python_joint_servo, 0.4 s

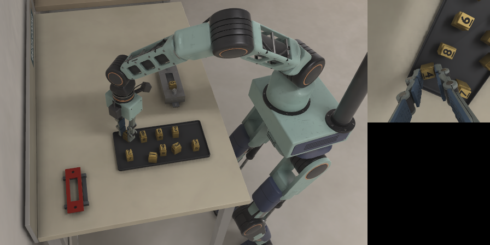R joints -17 48 -41 101 41 47 -77, 522 -112 42, 0 0 -100, -56 83 0, 25. Torso joints 391. Base. Camera 683 684 1134, -25 -56 -79, -94 34 6
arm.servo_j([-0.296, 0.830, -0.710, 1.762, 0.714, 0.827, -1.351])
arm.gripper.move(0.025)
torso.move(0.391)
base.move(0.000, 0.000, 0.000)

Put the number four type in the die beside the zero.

arm.servo_j([-0.327, 0.776, -0.764, 1.770, 0.681, 0.880, -1.305])
arm.gripper.move(0.000)
